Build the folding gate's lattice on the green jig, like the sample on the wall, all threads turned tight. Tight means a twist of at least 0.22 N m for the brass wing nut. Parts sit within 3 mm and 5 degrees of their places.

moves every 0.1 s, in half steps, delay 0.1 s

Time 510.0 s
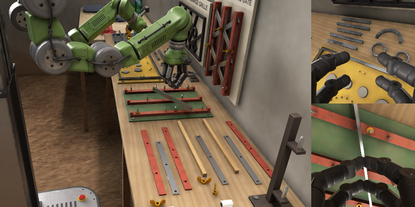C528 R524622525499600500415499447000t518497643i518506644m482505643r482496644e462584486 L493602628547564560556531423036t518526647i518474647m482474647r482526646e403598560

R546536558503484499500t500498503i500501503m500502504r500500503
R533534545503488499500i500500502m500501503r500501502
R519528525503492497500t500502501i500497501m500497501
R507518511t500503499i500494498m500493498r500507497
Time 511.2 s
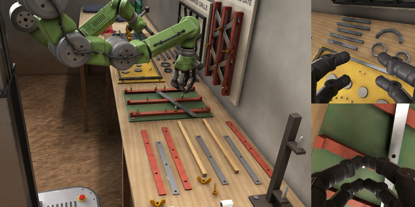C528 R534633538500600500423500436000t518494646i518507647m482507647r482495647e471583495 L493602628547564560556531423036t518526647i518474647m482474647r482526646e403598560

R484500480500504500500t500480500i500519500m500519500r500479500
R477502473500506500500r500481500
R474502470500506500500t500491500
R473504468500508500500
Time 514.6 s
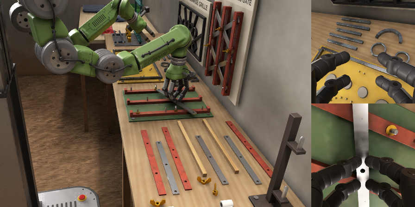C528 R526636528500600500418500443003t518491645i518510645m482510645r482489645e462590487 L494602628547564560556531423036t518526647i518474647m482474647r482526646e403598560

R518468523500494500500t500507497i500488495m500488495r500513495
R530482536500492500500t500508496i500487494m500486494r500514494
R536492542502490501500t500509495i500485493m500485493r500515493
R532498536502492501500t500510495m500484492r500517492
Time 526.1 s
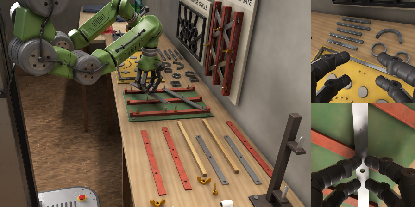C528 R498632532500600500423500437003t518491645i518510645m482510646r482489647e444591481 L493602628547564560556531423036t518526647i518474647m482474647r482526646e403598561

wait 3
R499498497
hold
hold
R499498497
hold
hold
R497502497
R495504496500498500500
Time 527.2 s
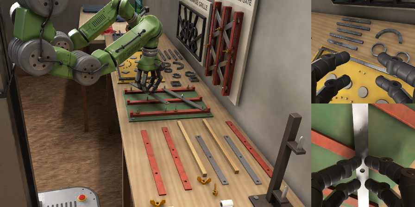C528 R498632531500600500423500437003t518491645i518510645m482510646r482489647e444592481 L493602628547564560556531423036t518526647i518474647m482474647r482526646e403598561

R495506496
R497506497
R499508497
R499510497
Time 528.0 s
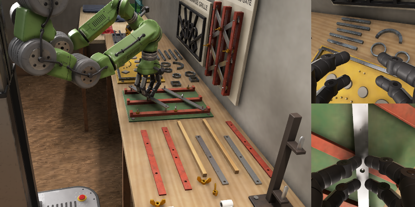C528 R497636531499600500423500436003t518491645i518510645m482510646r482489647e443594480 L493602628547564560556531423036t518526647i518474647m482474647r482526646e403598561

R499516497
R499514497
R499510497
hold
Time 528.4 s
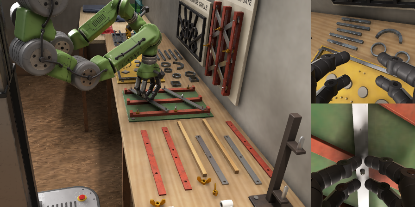C528 R497640531499600500423500436003t518491645i518510645m482510646r482489647e443596480 L493602628547564560556531423036t518526647i518474647m482474647r482526646e403598561

hold
hold
Rt500519489i500471482m500469480r500533480
R498498499t500506496i500487493m500486492r500516491
Rt500489501i500508500m500508499r500494499
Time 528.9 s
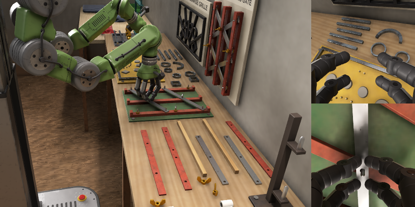C528 R497640531499600501423500436003t518491645i518510645m482510646r482489646e443596480 L493602628547564560556531423036t518526647i518474647m482474647r482526646e403598561

R498496499t500484501i500516501m500516500r500486500
R499488497t500483502i500519502m500519502r500484501
R500478494501500496500t500491501i500512502m500512502r500489501
R505462485503502491500t500498500i500504500m500504500r500496500
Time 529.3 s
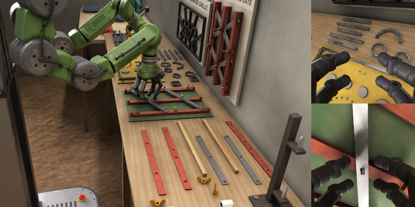C528 R497639531500600500423500436033t518475646i518524646m482524646r482476646e443596480 L493602628547564560556531423036t518526647i518474647m482474647r482526646e403598561

R512450472506504481500
R520444454510508470500i500499500m500499500
R529448438514510460500
R538462424512512453500
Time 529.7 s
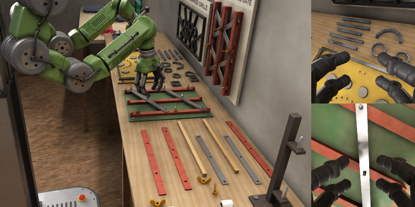C528 R502628523520598507422520440035t518475646i518526647m482526647r482474646e436597472 L493602628547564560556531423036t518526647i518474647m482474647r482526646e403598561

R544476416509514448500
R547486410505516449500
R551490405500518451500
R554494402495520458500
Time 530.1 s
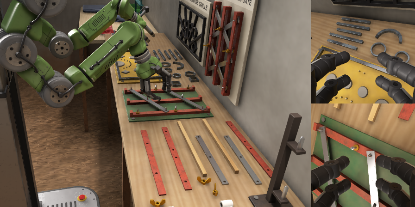C528 R511624507549587508428546449035t518475646i518525647m482525647r482474646e426603464 L493602628547564560556531423036t518526647i518474647m482474647r482526646e403598561

R554498402494520468500
R557500401491520484500
R559500402489520496500
R563502401492520510500
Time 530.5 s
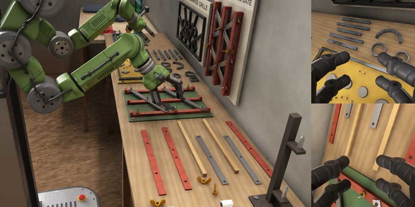C528 R523623487564577497430556456035t518475646i518525647m482525647r482474646e418606460 L493602628547564560556531423036t518526647i518474647m482474647r482526646e403598561

R563504401494520523500
R563506401500520536500
R562508405504518544500
R559510406510516550500
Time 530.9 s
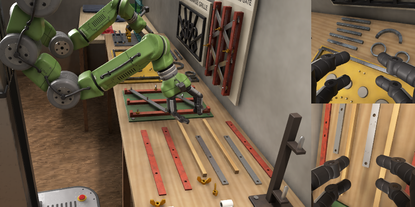C528 R537625464544589488414538467035t518475646i518525647m482525647r482474646e440602464 L493602628547564560556531423036t518526647i518474647m482474647r482526646e403598561

R556516409514516551500
R549528419517514548500
R542540434515512543500
R527546452512508532500
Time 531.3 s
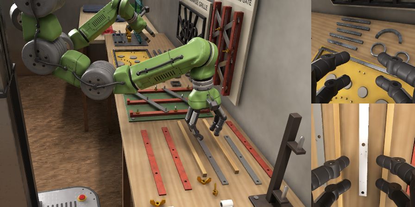C528 R547631448510599496403509478035t518475646i518525647m482525647r482474646e467589458 L494602628547564560556531423036t518526647i518474647m482474647r482526646e403598561

R517546468510504520500
R505538485505502510500
R500522494
R497510501
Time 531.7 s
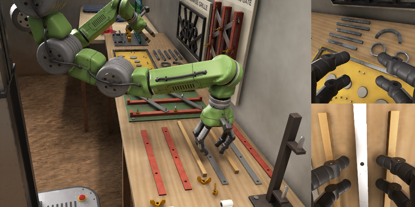C528 R549638443499600501402499481035t518475646i518525647m482525647r482474646e474587455 L494602628547564560556531423036t518526647i518474647m482474647r482526646e403598560

hold
hold
hold
hold
hold
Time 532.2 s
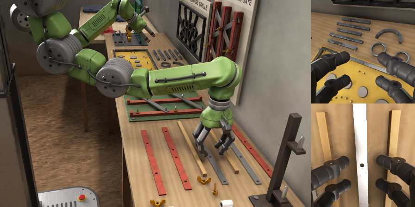C528 R549639444500600500402500481035t518475646i518525647m482525647r482474646e474587455 L493602628547564560556531423036t518526647i518474647m482474647r482526646e403598560

hold
R495498502
hold
R497498501
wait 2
R500508500t500504500i500495500m500495500r500504500
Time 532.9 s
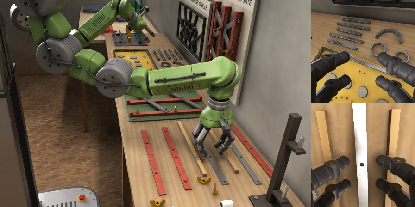C528 R549639444500600500402500481035t518475646i518525647m482525647r482474646e473588455 L493602628547564560556531423036t518526647i518474647m482474647r482526646e403598561

R501518503
R499526502t500504500i500495500m500495500r500504500
R499524502500498500500t500504500i500495500m500495500r500504500
R498520499t500504500i500495500m500495500r500504500
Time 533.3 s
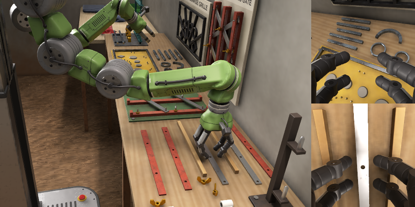C528 R549643444500600500402500481025t518479646i518520647m482520647r482478646e474589455 L493602628547564560556531423036t518526647i518474647m482474647r482526646e403598561

R499512502t500504500i500495500m500495500r500504500
Rt500504500i500495500m500495500r500504500
Rt500504500i500495500m500495500r500504500
Rt500504500i500495500m500495500r500504500
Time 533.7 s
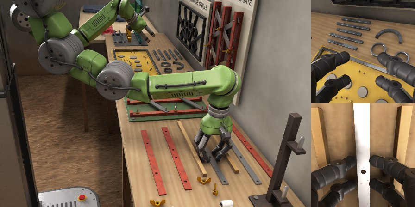C528 R550645444500600500402500480016t518484646i518516647m482516647r482482646e474590455 L493602628547564560556531423036t518526647i518474647m482474647r482526646e403598560

R498502499t500502501i500495500m500499500r500504501
Rt500499500i500500499r500504500
R498502499t500505498i500492497m500492497r500506498
Rt500507497i500490496m500489496r500508496
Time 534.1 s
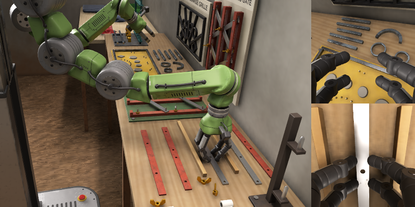C528 R550645444500600500402500480013t518485647i518514647m482514647r482486647e474589455 L493602628547564560556531423036t518526647i518474647m482474647r482526646e403598561

hold
hold
Rt500502499i500493497m500492497r500507497
R497494501t500503499i500491497m500491497r500508497
R497482503t500504499i500490496m500490496r500510497
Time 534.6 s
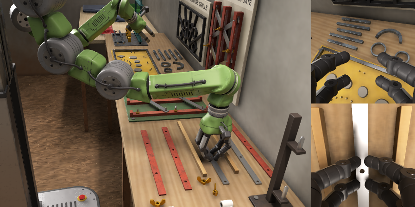C528 R550645444500600500402500480003t518490645i518509645m482510646r482488645e474589455 L493602628547564560556531423036t518526647i518474647m482474647r482526646e403598561

R496462511500502500500t500505498i500489495m500489495r500511496
R494446525500504500500t500507497i500488494m500488494r500513494
R491434545500508500500t500508497i500487494m500487494r500514494
R486436567500510500500t500509496i500486493m500486493r500516493
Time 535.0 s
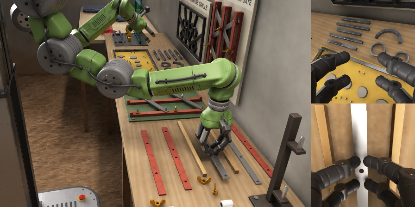C528 R549639446500600500402500481003t518490645i518508645m482508646r482487646e473588456 L494602628547564561556531423036t518526647i518474647m482474647r482526646e403598560

R484450585500514500500t500510495i500485492m500484492r500517492
R481466599500516500500t500511495i500484492r500518492
R481478606500516500500i500482491m500482491r500520491
R480484609501516503500t500512494i500481490m500481490r500521490
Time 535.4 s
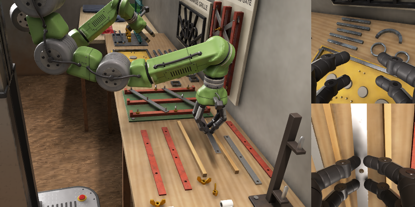C528 R547629463500600500400500490003t518490646i518508645m482508646r482487646e472586462 L493602628547564561556531423036t518526647i518474647m482474647r482526646e403598561

R480488609501516503500t500513493i500480489m500480489r500522489
R480492609500516500500t500514493i500479489m500479488r500523488
R480496609500518500500t500515492i500478487m500477487r500524487
R480496607502518501500i500477486m500476486r500526486
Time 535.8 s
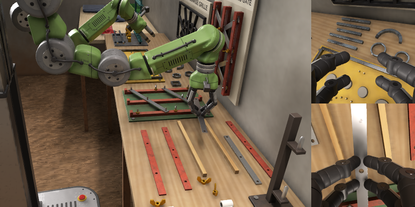C528 R543627488500600499400500503003t518490646i518508645m482508646r482487646e470586474 L493602628547564561556531423036t518526647i518474647m482474647r482526646e403598560

R480496607503516499500t500517491i500476486m500475485r500527485
R480498609503516499500i500474485m500474485r500528485
R480500609500518500500t500518490i500473484m500473484r500529484
R480500607500518500500t500519489i500472483m500472482r500530482
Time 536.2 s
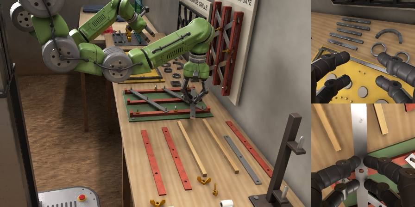C528 R539627510500600500401500516003t518490646i518508645m482508646r482487646e471586483 L493602628547564561556531423036t518526647i518474647m482474647r482526646e403598560

R480506603502516501500
R482510595503514499500t500521488i500470481m500470480r500532480
R484512579503512499500
R488514559501510498500t500522487i500468479m500468479r500534479
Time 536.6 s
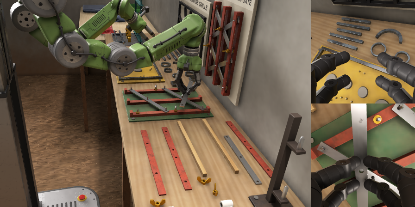C528 R536629529499600500403499526003t518490646i518508645m482508646r482487646e472586491 L493602628547564560556531423036t518526647i518474647m482474647r482526646e403598560

R492514535t500523487m500467478r500535478
R496510518502502501500
R497504503
hold
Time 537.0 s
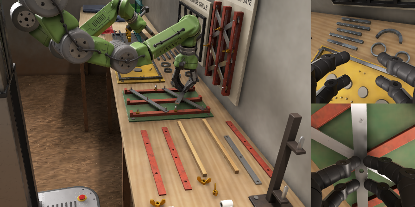C528 R534632539499600500405499530003t518490646i518508645m482508646r482487646e473586496 L493602628547564560556531423036t518526647i518474647m482474647r482526646e403598560

R499498497
hold
hold
R496500499
R494504498
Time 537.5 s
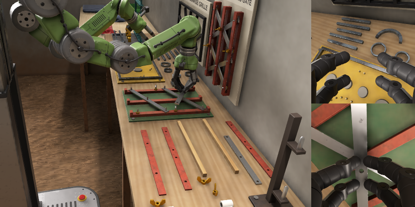C528 R534632539499600500405499530003t518490646i518508645m482508646r482487646e473586496 L493602628547564560556531423036t518526647i518474647m482474647r482526646e403598560

R494506498
R497504497
R499506497
R499510497
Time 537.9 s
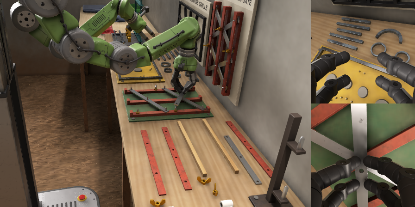C528 R534633539499600500405499530003t518490646i518508645m482508646r482487646e472587496 L493602628547564560556531423036t518526647i518474647m482474647r482526646e403598560

R496514499
R496516499
R498524499
R500518500501502498500
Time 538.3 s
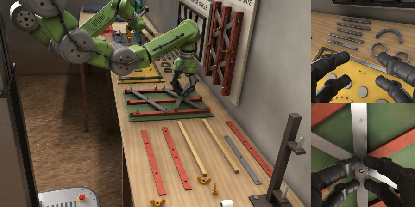C528 R534636539499600500405499530003t518490646i518508645m482508646r482487646e472588495 L493602628547564560556531423036t518526647i518474647m482474647r482526646e403598560

R499510497
hold
hold
hold
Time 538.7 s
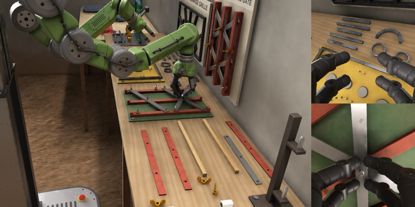C528 R534639539500600501405500531003t518490646i518508645m482508646r482487646e471589495 L493602628547564560556531423036t518526647i518474647m482474647r482526646e403598560

Rt500520489i500471482m500471481r500531481
Rt500506495i500488492m500488492r500515491
Rt500491500i500509500m500509500r500495499
R498496499t500485501i500517501m500517501r500487500
R499486497t500483502i500520502m500520502r500485501
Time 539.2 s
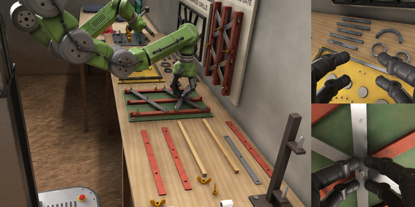C528 R534639539500600500405500531016t518482645i518514645m482515645r482484645e471589495 L493602628547564560556531423036t518526647i518474647m482474647r482526646e403598561

R500478494501498496500t500491502i500512502m500512502r500490502
R503464484501498490500t500498501i500504501m500504501r500497501
R507454473505496480500
R512450458507494468500m500499500
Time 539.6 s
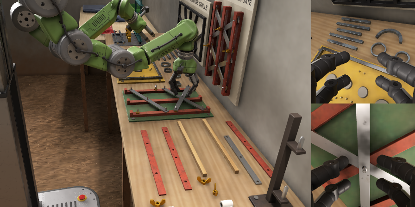C528 R535634537505600501405504530036t518474647i518526647m482526647r482474647e470589494 L493602628547564560556531423036t518526647i518474647m482474647r482526646e403598560

R515454444506492458500
R521464431503490448500
R526476424500490445500
R528488417494490443500
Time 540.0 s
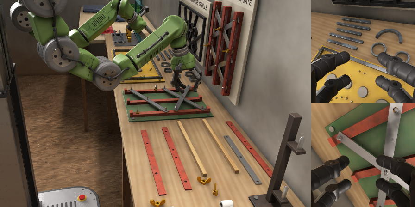C528 R540625523539592506410537524035t518474647i518526647m482526647r482474647e456600483 L493602628547564560556531423036t518526647i518474647m482474647r482526646e403598560

R532492412489492446500
R536494407483494450500
R537498403477494456500
R539500399472494469500
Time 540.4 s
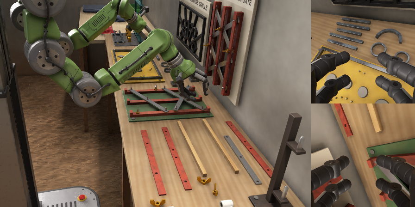C528 R547623507566575502425565515035t518474647i518526647m482526647r482475647e446607474 L493602628547564560556531423036t518526647i518474647m482474647r482526646e403598561

R542500396472496482500
R546500395471496499500
R546500397474496514500
R547500398478494528500
